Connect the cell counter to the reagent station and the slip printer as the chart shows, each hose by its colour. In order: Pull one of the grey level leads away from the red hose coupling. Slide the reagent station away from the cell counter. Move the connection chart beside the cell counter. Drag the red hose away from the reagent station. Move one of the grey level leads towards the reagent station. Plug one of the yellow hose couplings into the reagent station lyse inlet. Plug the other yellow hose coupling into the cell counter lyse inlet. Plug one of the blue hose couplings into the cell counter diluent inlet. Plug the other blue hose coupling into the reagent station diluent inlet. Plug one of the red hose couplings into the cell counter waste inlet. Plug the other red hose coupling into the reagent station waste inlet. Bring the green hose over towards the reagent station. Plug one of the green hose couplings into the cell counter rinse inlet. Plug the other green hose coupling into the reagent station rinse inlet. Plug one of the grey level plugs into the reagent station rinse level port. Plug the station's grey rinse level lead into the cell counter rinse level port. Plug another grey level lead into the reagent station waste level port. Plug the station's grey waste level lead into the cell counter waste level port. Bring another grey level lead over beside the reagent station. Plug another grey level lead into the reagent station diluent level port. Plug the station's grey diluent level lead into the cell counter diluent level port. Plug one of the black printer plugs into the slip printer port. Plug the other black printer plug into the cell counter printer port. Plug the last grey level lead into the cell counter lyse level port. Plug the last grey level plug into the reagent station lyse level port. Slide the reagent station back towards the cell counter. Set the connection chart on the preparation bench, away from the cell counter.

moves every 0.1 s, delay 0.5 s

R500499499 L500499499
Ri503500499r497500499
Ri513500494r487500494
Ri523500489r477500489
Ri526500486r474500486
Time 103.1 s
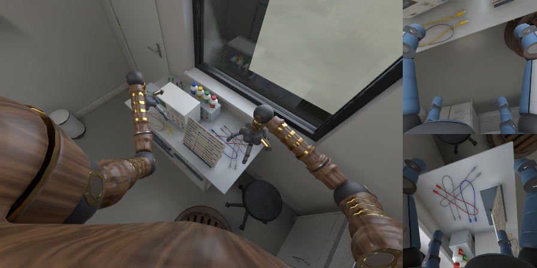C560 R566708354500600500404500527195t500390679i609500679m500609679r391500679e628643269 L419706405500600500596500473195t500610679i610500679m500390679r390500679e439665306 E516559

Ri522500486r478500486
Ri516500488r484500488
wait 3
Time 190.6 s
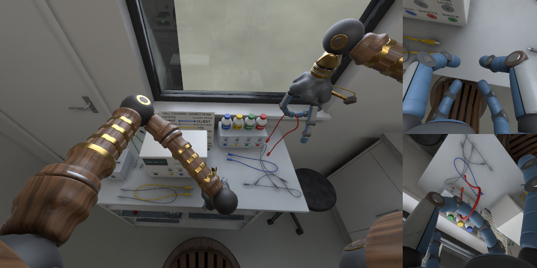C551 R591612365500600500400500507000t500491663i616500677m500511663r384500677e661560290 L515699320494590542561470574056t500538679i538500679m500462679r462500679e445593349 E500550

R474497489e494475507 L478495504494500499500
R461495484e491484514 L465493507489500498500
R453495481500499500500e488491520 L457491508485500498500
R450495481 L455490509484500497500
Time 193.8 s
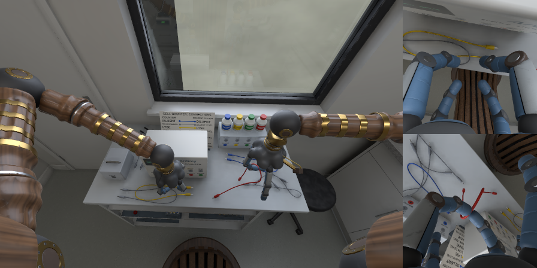C551 R566659329499600500400499503000t500491663i616500677m500511663r384500677e662566290 L466689329499600509559494580056t500538679i538500679m500462679r462500679e380562335 E500550

R540527490
R539528490
R538529491
R537531491
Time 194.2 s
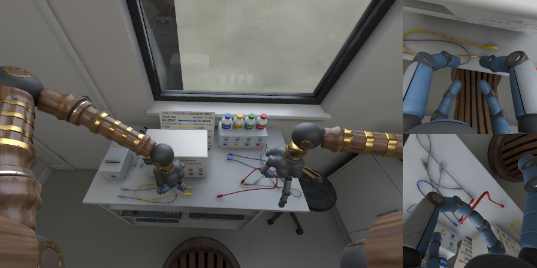C551 R585669326500600500400500503000t500491663i616500677m500511663r384500677e669567270 L466688329499600509559494580056t500538679i538500679m500462679r462500679e380561335 E500550

R536533491e501509481
R533535492e501509485
R531536492e500515486
R529539492e499520488
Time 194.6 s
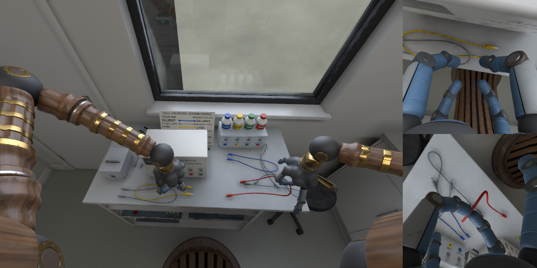C551 R603682322500600500400500503000t500491663i616500677m500511663r384500677e672570255 L466688329499600509559494580056t500538679i538500679m500462679r462500679e380561335 E500550

R526540493e498522492
R521540494e497523497
R516540494
R510532495
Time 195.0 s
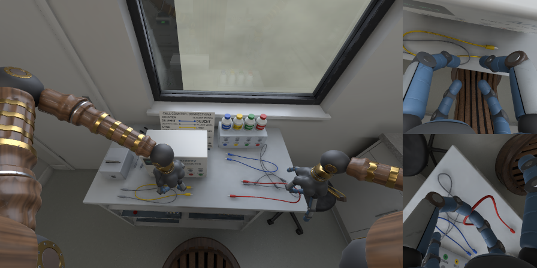C551 R619698319500600500400500503000t500491663i616500677m500511663r384500677e673576247 L466689329499600509559494580056t500538679i538500679m500462679r462500679e380562335 E500550

R504522496
R501510498
R500502499
R499499499
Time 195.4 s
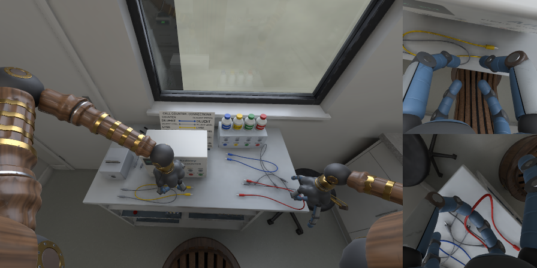C551 R630717317500600499400500503000t500491663i616500677m500511663r384500677e671586244 L466689329499600509559494580056t500538679i538500679m500462679r462500679e380562335 E500550

hold
Rr499499499
Rt500503495i508500496m500493493r495499498
Rt500493498i517500491m500504497r481500489
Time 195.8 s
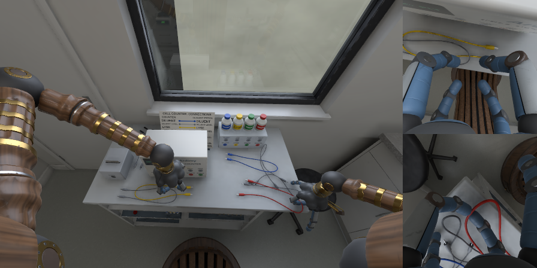C551 R632725316500600500400500503000t500491663i616500677m500511663r384501677e670590243 L465689329499600509559494580056t500538679i538500679m500462679r462500679e380562335 E500550

Rt500487500i523500487m500512500r479500487
Rt500486502i520500487m500514502r477500484
Ri515500489r484500488
Rt500497500i509500492m500504501
hold
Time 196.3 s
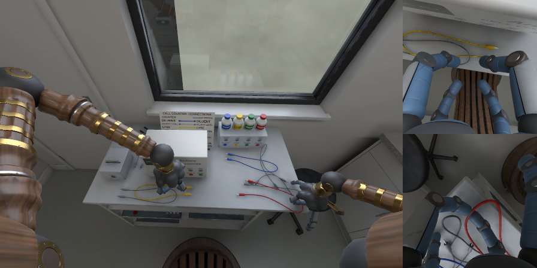C551 R632725316500600500400500503001t500490662i619500675m500511662r381500676e670590244 L466689329499600509559494580056t500538679i538500679m500462679r462500679e380562335 E500550

hold
Ri503500497
R499497499i503500497
R499487499
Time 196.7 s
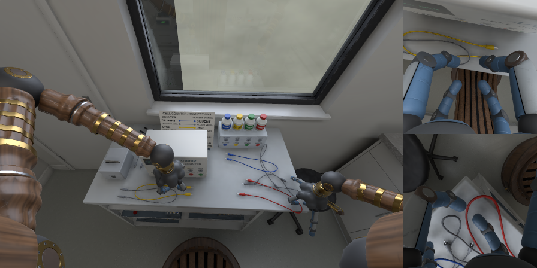C551 R632725316500600500400500503027t500476663i643500660m500523663r356500659e671590244 L466689329499600509559494580056t500538679i538500679m500462679r462500679e380562335 E500550

R499475501i503500497
R496467513i503500497
R492466527500499500500i503500497
R488474540i503500497
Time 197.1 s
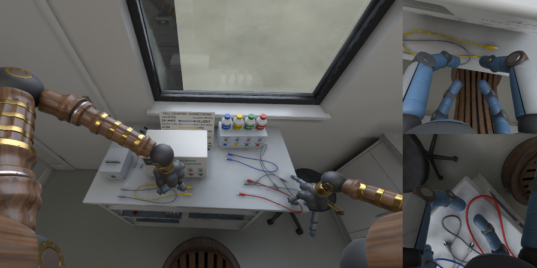C551 R632725316500600500400500503027t500476663i642500661m500523663r354500658e671590244 L466689329499600509559494580056t500538679i538500679m500462679r462500679e380562335 E500550

R486483547i503500497
R486489550i503500497
R486491551i503500497e491504547
R486492550i504500496e489503547
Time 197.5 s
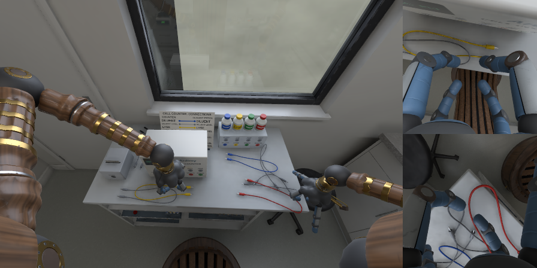C551 R630712322500600500400500503027t500476663i640500663m500523663r354500658e672582247 L466689329499600509559494580056t500538679i538500679m500462679r462500679e380562335 E500550

R485493550e487505545
R485495550i506500495e484508545
R487497547e483509541
R491504532e486510529
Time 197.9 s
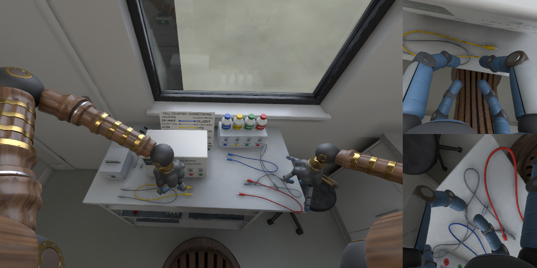C551 R625707343500600499400500502027t500476663i637500665m500523663r354500658e669582266 L466689329499600509559494580056t500538679i538500679m500462679r462500679e380562335 E500550

R494510516i505500495
R498508505i505500496
R500502500
Ri503500497
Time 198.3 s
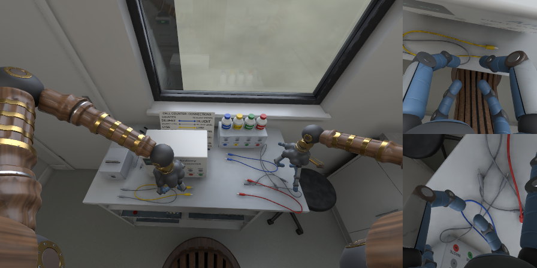C551 R619705365500600499400500502027t500476663i638500664m500523663r354500658e663585284 L466689329499600509559494580056t500538679i538500679m500462679r462500679e380562335 E500550

Ri505500496
R499501499i504500496
R498510499500501500500i505500496
R498521498500502500500i505500496
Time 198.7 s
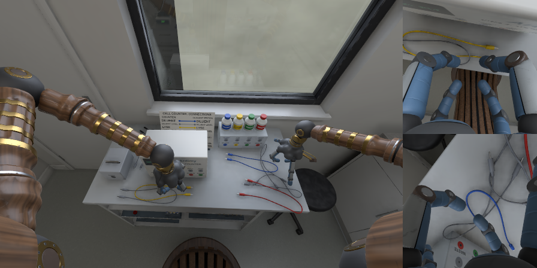C551 R617708370500600500400500502027t500476663i641500662m500523663r354500658e660588288 L466689328499600509559494580056t500538679i538500679m500462679r462500679e380562334 E500550

R498534498501503500500
R498540499501504500500i502500498e489527507
R497535498
R499524499i502500498
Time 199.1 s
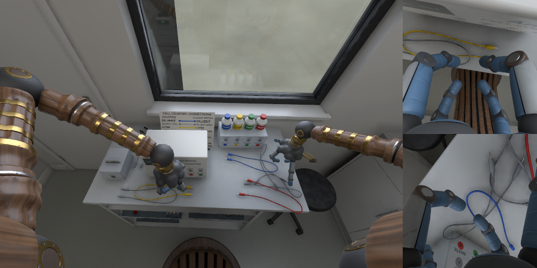C551 R617710370500600500400500503027t500476663i642500661m500523663r354500658e660589289 L466689329499600509559494580056t500538679i538500679m500462679r462500679e380562335 E500550

R500512499501501499500
R499503498i503500497
Rt500500501
Ri504500496
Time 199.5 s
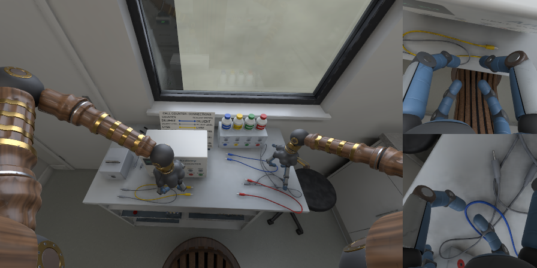C551 R617726369499600500400499507027t500476663i644500659m500523663r354500658e656599290 L466689328499600509559494580056t500538679i538500679m500462679r462500679e380562334 E500550

Rt500499502m500502502
Rt500501502i503500497m500499502
Rt500503501i502500498m500496501
Rt500504501
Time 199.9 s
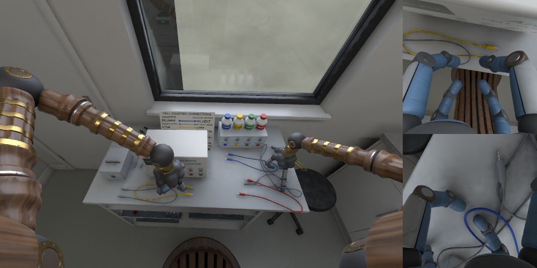C551 R617729370500600501400500508025t500477662i644500659m500522662r354500658e656601290 L466689329499600509559494580056t500538679i538500679m500462679r462500679e381562335 E500550

Rt500504501m500496501
Rt500504501m500496501
Rt500504501m500496501
Rt500504501m500496501
Rt500504501m500496501
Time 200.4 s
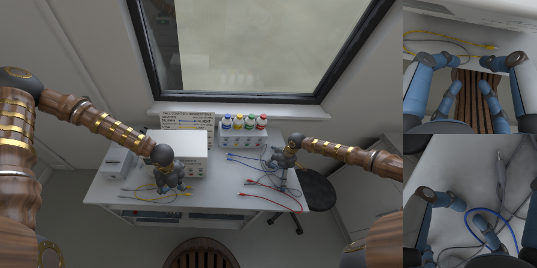C551 R617729370500600501400500508019t500480662i644500660m500519662r354500658e656601290 L466689329499600509559494580056t500538679i538500679m500462679r462500679e381562335 E500550

Rt500504501m500496501
Rt500504501m500496501
Rt500504501m500496501
Rt500504501m500496501
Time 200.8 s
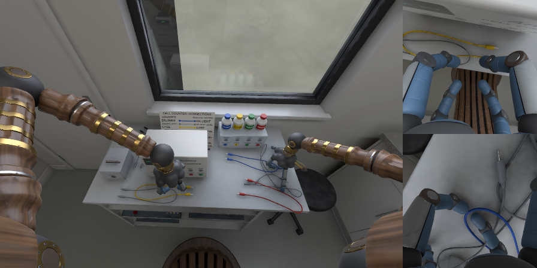C551 R617729370500600501400500508009t500486662i643500660m500514662r354500658e656601290 L466689329499600509559494580056t500538679i538500679m500462679r462500679e381562335 E500550

Rt500501499m500498499
Rt500504497i500500499m500493495r503500502
Rt500507494i496500503m500488491r507500506
Rt500509494i493500506m500487491r508500506
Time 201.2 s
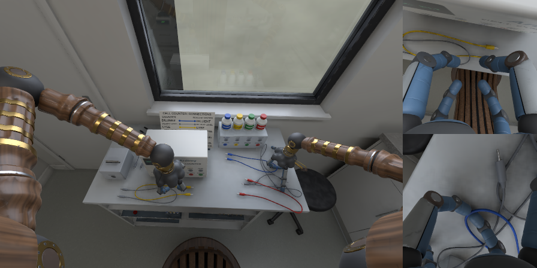C551 R617728370500600501400500508001t500490663i643500660m500511663r354500658e656601290 L466689329499600509559494580056t500538679i538500679m500462679r462500679e381562335 E500550

Rt500508495i492500506r508500506
R499499499i492500506r508500506
R499497499i491500507r508500506
R499494499r508500506
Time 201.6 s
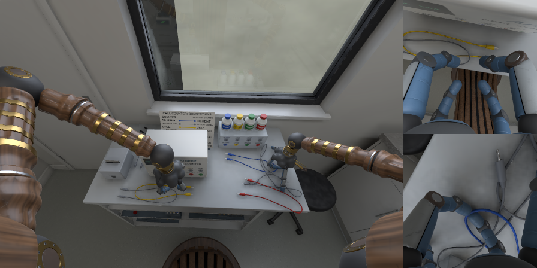C551 R617729370500600501400500508000t500491662i641500662m500510662r357500660e656601290 L466689329499600509559494580056t500538679i538500679m500462679r462500679e381562335 E500550

R499490499i492500506r508500505
R499480499r508500505
R499470499r508500505e506481500
R498460500r508500505e507474501
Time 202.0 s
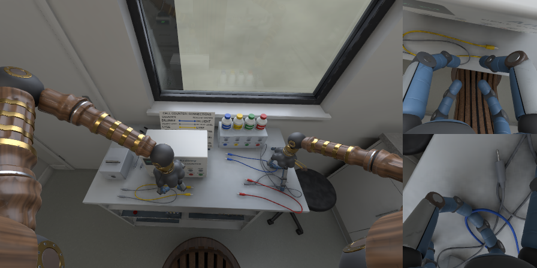C551 R617728370500600500400500508000t500492662i637500665m500509662r363500665e656601290 L466689329499600509559494580056t500538679i538500679m500462679r462500679e381562335 E500550

R497454500r509500505
R495452500
R493452500
R490453500r503500501e503474503
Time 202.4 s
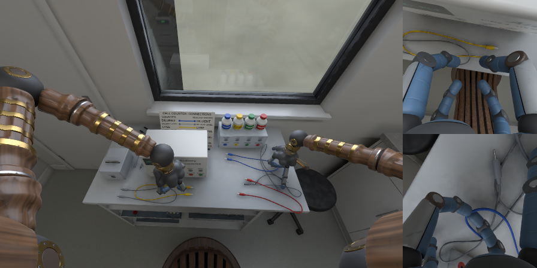C551 R617720370500600501400500508000t500492662i630500671m500509662r373500671e658596289 L466689328499600509559494580056t500538679i538500679m500462679r462500679e380562334 E500550

R488453500r503500501e501472506
R486453500r503500501e500474506
R484454500e499476506
R483455499499499500500e498475507
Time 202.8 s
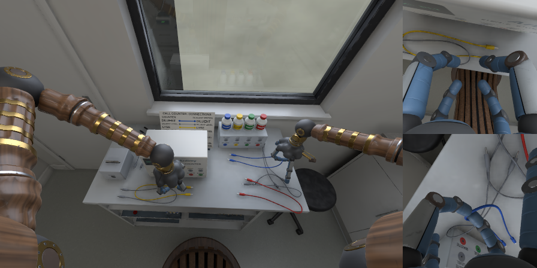C551 R615700370501600501400500508000t500492662i629500671m500509662r381500676e661584287 L466689328499600509559494580056t500538679i538500679m500462679r462500679e380562334 E500550

R482455499
R481456499
R479457499499499501500e495479509
R477458498499498501500e493476511
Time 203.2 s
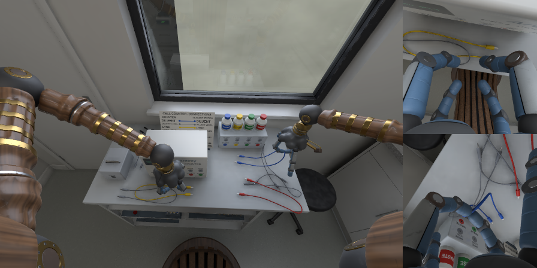C551 R610680370501600501400500508000t500492662i629500671m500509662r384500677e663571288 L466689328499600509559494580056t500538679i538500679m500462679r462500679e380562334 E500550

R476459498e493476510
R475459498500499500500
R474459498500498500500
R473460498
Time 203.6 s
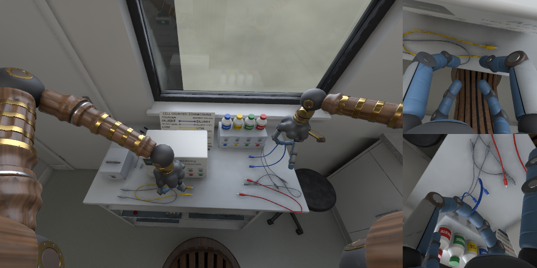C551 R602661370500600500400500507000t500492662i629500671m500509662r384500677e662561290 L466690328499600509559494580056t500538679i538500679m500462679r462500679e380562335 E500550

R473460498e488478514
R472460498499499500500e487477515
R472462498e487481515
R475469498500499500500e488485513
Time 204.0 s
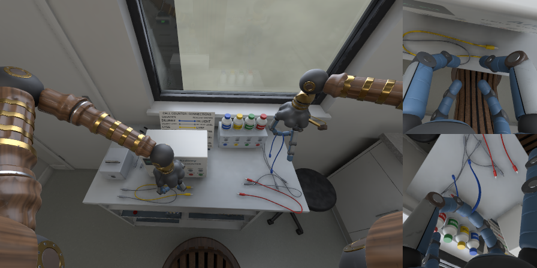C551 R591643370500600501400500504000t500492662i629500671m500509662r384500677e659550293 L466689328499600509559494580056t500538679i538500679m500462679r462500679e381562334 E500550

R481476498e490488510
R490486498
hold
hold
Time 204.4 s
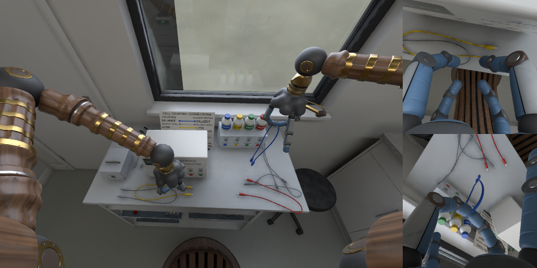C551 R579626369500600500400500503000t500492662i629500671m500509662r384500677e654540298 L466689328499600509559494580056t500538679i538500679m500462679r462500679e381562335 E500550

hold
R499499499
hold
R498499498
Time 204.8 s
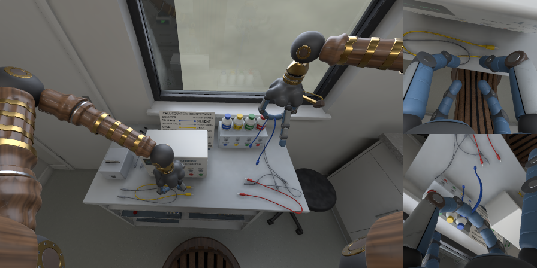C551 R575619369501600500400501503000t500492662i629500671m500509662r384500677e652536299 L466689328499600509559494580056t500538679i538500679m500462679r462500679e381562334 E500550

hold
hold
hold
hold
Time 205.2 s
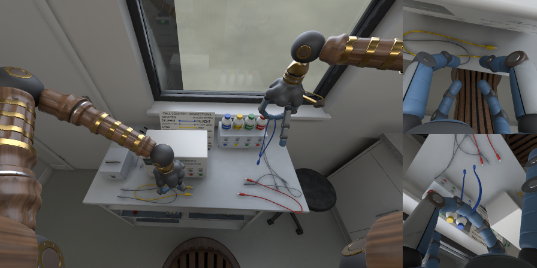C551 R575620369500600500400500503000t500492662i629500671m500509662r384500677e652536299 L466689328499600509559494580056t500538679i538500679m500462679r462500679e381562334 E500550

hold
hold
hold
hold
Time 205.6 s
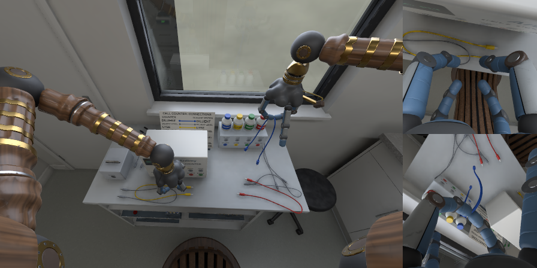C551 R575620369500600500400500503000t500492662i629500671m500509662r384500677e652536299 L466689328499600509559494580056t500538679i538500679m500462679r462500679e381562334 E500550

hold
hold
R487500498
R474502498
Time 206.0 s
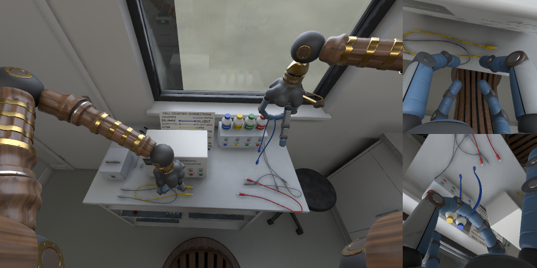C551 R575620369500600500400500503000t500492662i629500671m500509662r384500677e652537299 L466689328499600509559494580056t500538679i538500679m500462679r462500679e381562334 E500550

R462505498e481501527
R454507497e477501531
R453512497e475505533
R458520497500500501500e477512531
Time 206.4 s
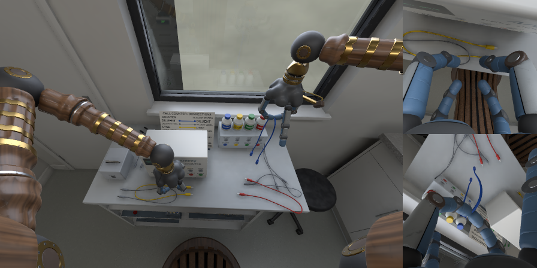C551 R572620369500600500400500503000t500492662i629500671m500509662r384500677e651537301 L466689328499600509559494580056t500538679i538500679m500462679r462500679e380562335 E500550

R472532497e484519524
R488541497e492525516
R505543498e503527505
R518541498e509526497
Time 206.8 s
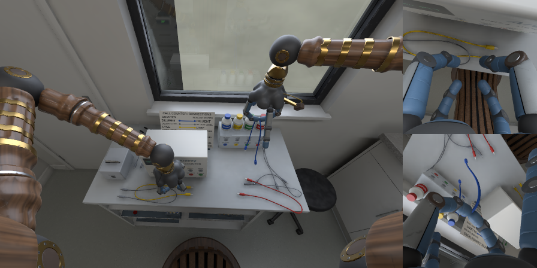C551 R555624368501600500400501503000t500492662i629500671m500509662r384500677e642537313 L466689328499600509559494580056t500538679i538500679m500462679r462500679e381562334 E500550

R529536498e515522489
R535530498e519519483
R540524498e522515478
R542521498e522513476
